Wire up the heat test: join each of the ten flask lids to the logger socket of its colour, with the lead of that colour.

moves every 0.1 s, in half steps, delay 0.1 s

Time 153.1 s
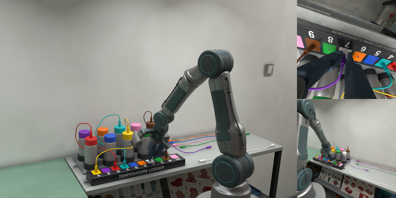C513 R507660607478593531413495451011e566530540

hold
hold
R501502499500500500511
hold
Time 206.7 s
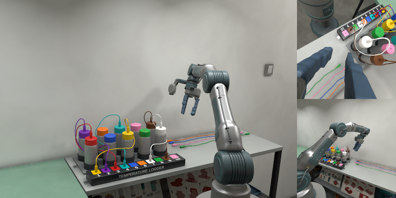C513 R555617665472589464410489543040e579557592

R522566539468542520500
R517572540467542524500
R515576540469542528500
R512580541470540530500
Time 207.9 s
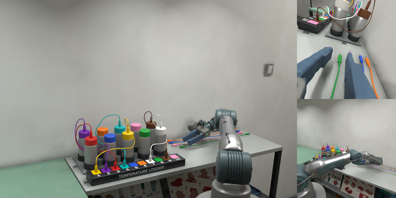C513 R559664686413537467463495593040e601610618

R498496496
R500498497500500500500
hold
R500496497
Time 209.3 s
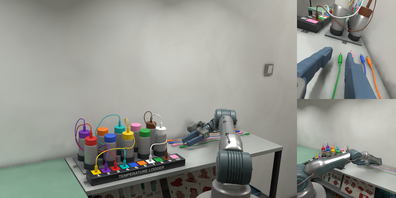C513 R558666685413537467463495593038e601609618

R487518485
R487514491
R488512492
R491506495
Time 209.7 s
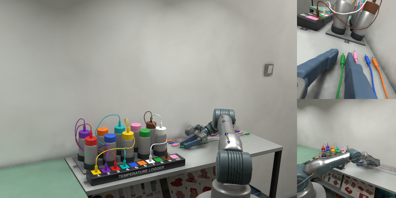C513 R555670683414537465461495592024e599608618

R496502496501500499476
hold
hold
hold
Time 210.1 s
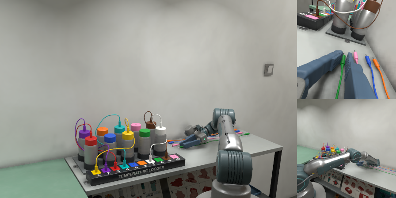C513 R555671682414538465461495592012e599608618

hold
hold
R499476499501498499500
R503448497504498496500
R515412495508496488500
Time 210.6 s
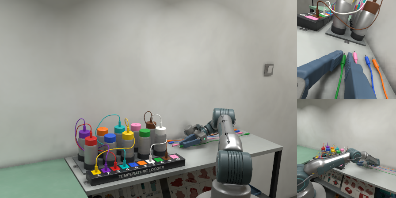C513 R555668683415538465460495592011e599608618

R527392492511494483500
R531380487514490475500
R530376479520488469500
R527376465524484465500
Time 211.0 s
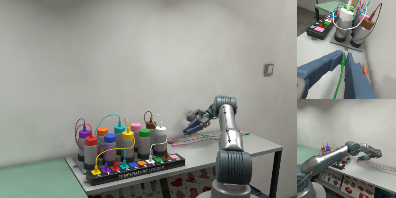C513 R560647681423553465455493589011e598591613

R519380450527480462500
R507392430529478459500
R493404413532474459500
R478422393534472460500
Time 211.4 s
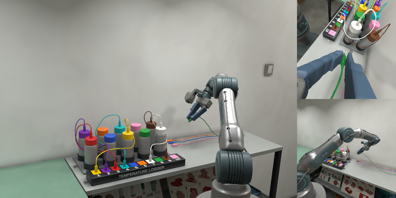C513 R563623670445578469441490580011e593565599

R466442385535472462500
R455460380535470464500
R448474379535468467500
R439492382535468470500
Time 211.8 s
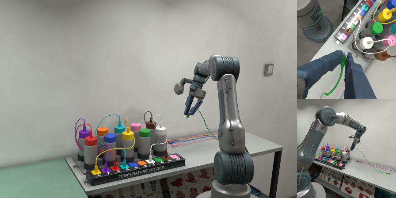C513 R555613647473595483423490563011e583539568

R434508386537468474500
R426526394537466477500
R421542406537464480500
R419562426536462484500
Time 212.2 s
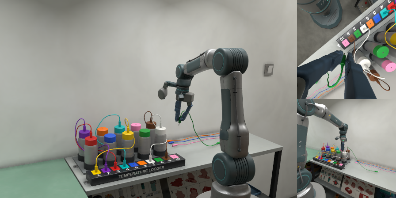C513 R541616624494600506409492540011e579528538

R420578443535462488500
R425594461532464491500
R429602474528468496500
R446600486521476498500
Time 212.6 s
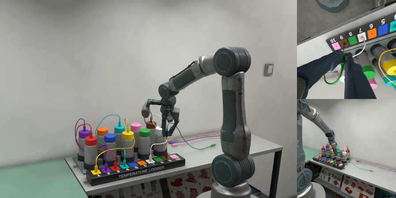C513 R524634614498596529401494513011e579527529

R463592493516482501500
R480574498510490501500
R492554500
R499528501500500500500
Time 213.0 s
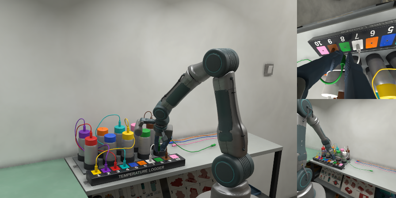C513 R516651612495592539400494501011e570529535

hold
hold
hold
hold
hold
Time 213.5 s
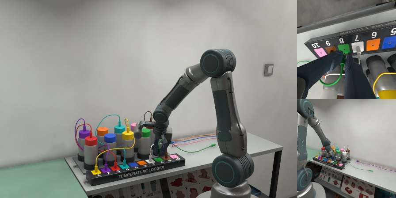C513 R516654612495592538400494501011e568530538

R503500503
hold
hold
hold
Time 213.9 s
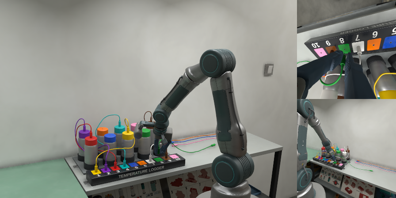C513 R517654613495592538400494501011e568530538

hold
R501510499
R503520497501500499500
R503520497
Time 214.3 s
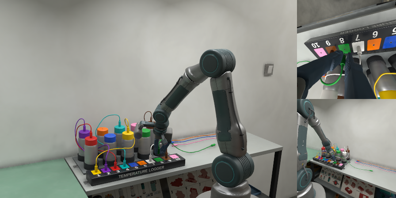C513 R517655613495592538400494501011e567530538

R501514499
R501510499
R501510499
R501508499
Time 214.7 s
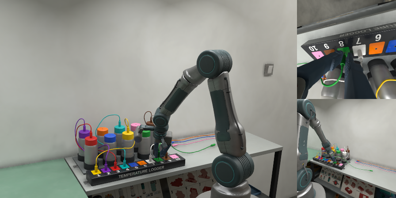C513 R517659613496592539400495501011e565531541

R501508499
R501508499
hold
hold
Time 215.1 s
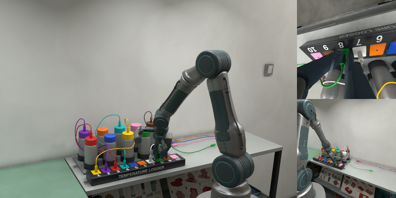C513 R517660613496592539400495501011e564531541

hold
R503506497492500500500
R501512496484500499500
R501516496487500499500
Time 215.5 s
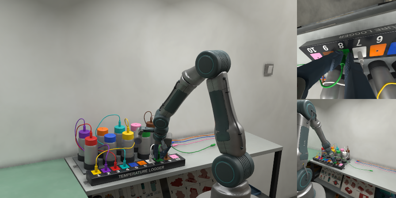C513 R517661612496593538400495501011e564531542

R501520496
R503522494
R503526494
hold
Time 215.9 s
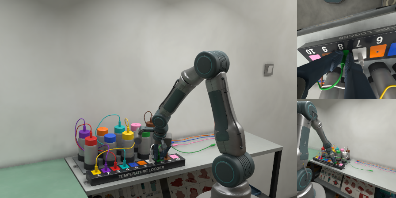C513 R517662612496594534400496501011e563532544

hold
hold
R501510496
R501502496
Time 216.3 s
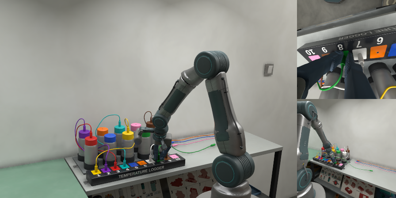C513 R517662612496594534400496501011e563532544

R503498497
R501494499
hold
hold
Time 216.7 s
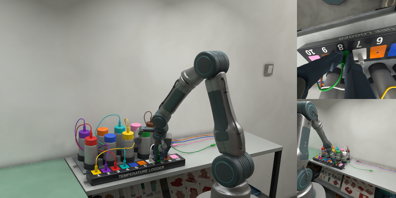C513 R517662612496595532400496501011e563532544

R501494499500500500511
hold
hold
R503496497
hold
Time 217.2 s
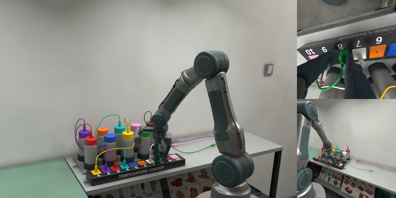C513 R517662612496595532400496501022e563532543

R501498499
R498496496
R499476486497496500500
R502450477493492502500
R510416480485484502500
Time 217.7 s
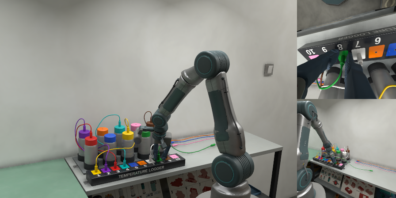C513 R516661611496595531400496500022e564531542

R515392489476474500514
R523380507467464497500
R532382521463458496500
R543396533462454495500
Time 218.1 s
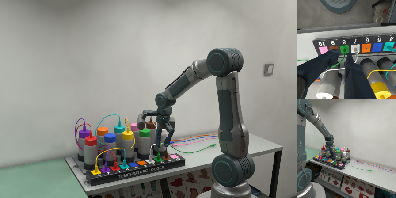C513 R519640609492598516401495484022e574528535

R551410539463452490500
R561428542464452486500
R569440546467452483500
R579456550471452482500
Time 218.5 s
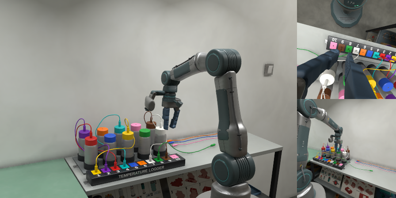C513 R529621617497599489412492454023e573530544

R585468553475450480500
R590482555478450477500
R593490558479448475500
R596500561482448473500
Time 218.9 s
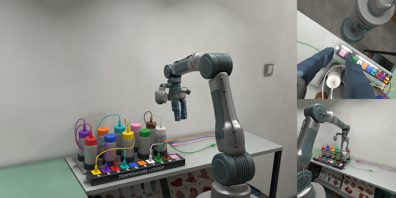C513 R546614627517595473432491427036e570536559

R596508561485448472500
R595516562489448471500
R595522565492448471500
R592528565494448471500
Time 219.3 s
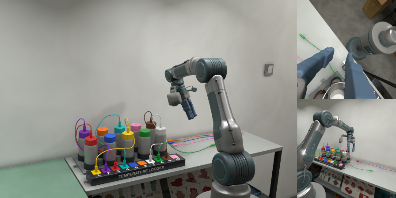C513 R565616640543586474461491408036e568541569

R591534567496448469500
R585540570499446469500
R580546570501446469500
R573550572506446470500
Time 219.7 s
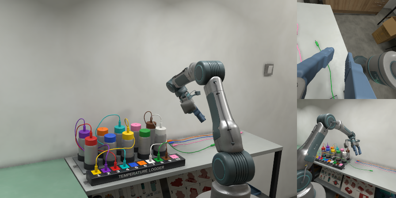C513 R583623654566574490495491400036e568545575

R564556572507448471500
R556566575510448471500
R546574577513448471500
R538584578516448474500
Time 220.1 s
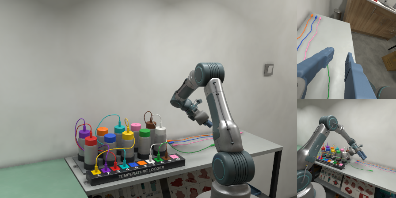C513 R597634669578559519529493405036e569547579

R529592575516450477500
R523594564515458481500
R516590550512468487500
R514572532510480492500
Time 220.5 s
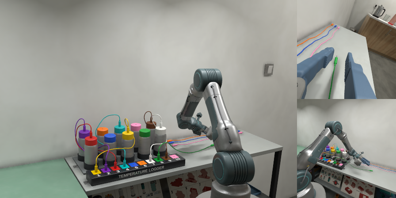C513 R604653685576542550557494418036e569556589

R511554518
R506530508501496499500
hold
hold
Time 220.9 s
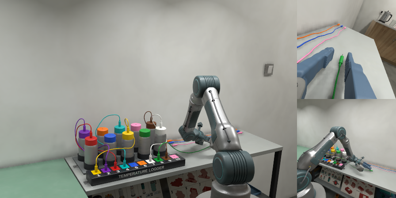C513 R606665690573538558564495423036e570564597

hold
R500498497
hold
R500496494
hold
R498496496
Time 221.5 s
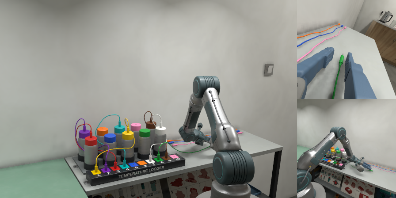C513 R606665690572538558564494424036e570564597

hold
hold
R505510507500500500485
R511520515
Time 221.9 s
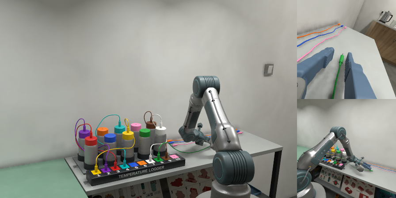C513 R606665689572538558564494424036e570564597

R513524515
R512516511
R510512504
R510510504
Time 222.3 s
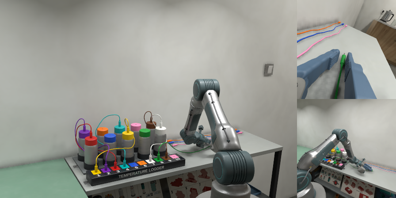C513 R609670693572538558564494423021e571568600

R507504501
hold
hold
R504502501500502500479
hold
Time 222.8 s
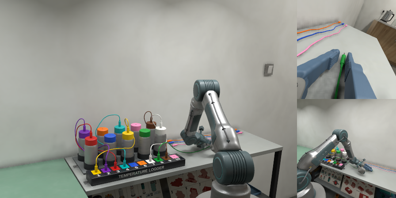C513 R609670693572537558564494424021e572569601

hold
hold
R503502497
hold
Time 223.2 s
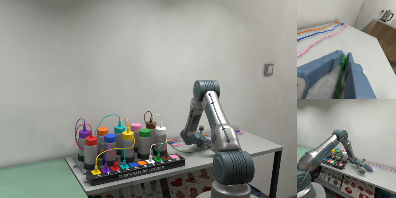C513 R609670693573537557564495423011e571569601

hold
hold
R494482489497500503500
R483458480495502506500
R467424470491508510500
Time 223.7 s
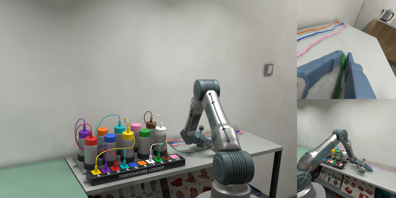C513 R609669692572539557564494423011e571568600

R457408464485514516500
R449398458480518522500
R444396457476520527500
R438396455475520531500
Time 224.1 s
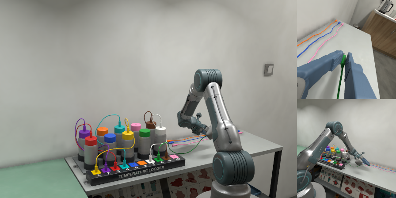C513 R600650685572553545557493418011e570555588

R434400453475522534500
R430402452478524536500
R426406451478526536500
R421412447479526538500
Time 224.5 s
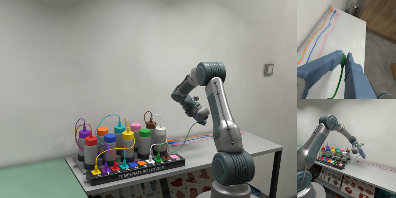C513 R586630676562575524545491411011e570546577

R415418447481528539500
R408424446483528539500
R403430444485528538500
R398438442488530537500
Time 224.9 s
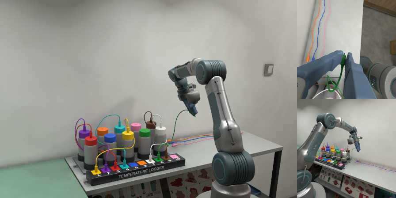C513 R569614666542591504530490405011e569544573

R395446443489530539500
R391454441492530539500
R387462440495532538500
R384470440496532540500
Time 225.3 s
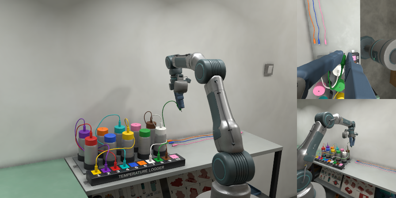C513 R547604655517598492512490401011e568542571

R381480443499532540500
R379492446500532541500
R377508448503532541500
R383532453506532541500
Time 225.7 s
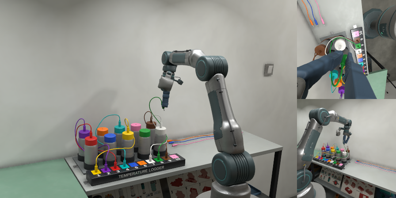C513 R523602644488599492493491401011e568538563

R396554459509530538500
R424572471509524532500
R451578482507516522500
R476570491503508511500
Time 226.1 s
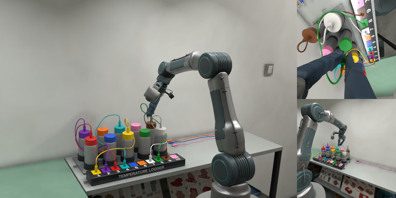C513 R504614637464593502476493403011e569534554

R490552496502504504500
R498528496
hold
hold
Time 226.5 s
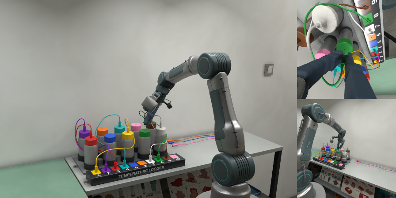C513 R502623637461592504474493404011e568534554

hold
R499508499504500498500
R497518500508500500500
R499518499
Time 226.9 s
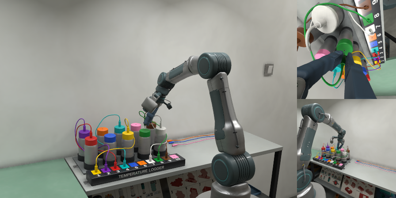C513 R501624637462592505474495404011e568534554

R501512499503500500500
R501510499
R501510499
R500510497
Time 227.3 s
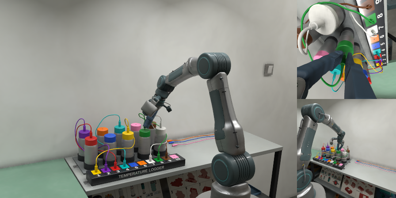C513 R501628637462592507474497404011e568534554

R500508497
R500508497
hold
hold
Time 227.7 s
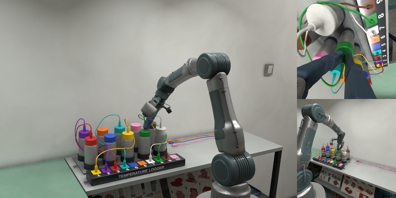C513 R501629637462592507474497404011e567534554

hold
R503502497498500496500
R506502497498500493500
R506506497498500490500
R504512498498500490500
